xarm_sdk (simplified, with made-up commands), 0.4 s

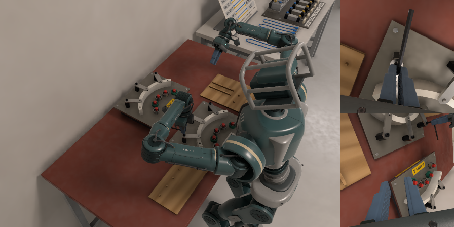R 462 -297 207, 0 71 -71, 1 71 71, 24. L 382 93 89, 0 0 -100, 25 -97 0, 5. Base. Camera -159 873 1239, 42 -53 -74, -80 -59 -3
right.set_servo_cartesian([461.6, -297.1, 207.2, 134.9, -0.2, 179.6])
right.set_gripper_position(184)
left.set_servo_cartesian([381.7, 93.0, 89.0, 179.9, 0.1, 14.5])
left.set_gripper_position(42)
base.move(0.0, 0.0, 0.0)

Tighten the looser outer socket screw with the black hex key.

right.set_servo_cartesian([461.9, -297.2, 206.8, 134.9, -0.2, 179.6])
left.set_servo_cartesian([384.7, 82.6, 112.8, 180.2, -0.2, 26.3])
left.set_gripper_position(1)
base.move(-0.2, 0.1, 0.0)
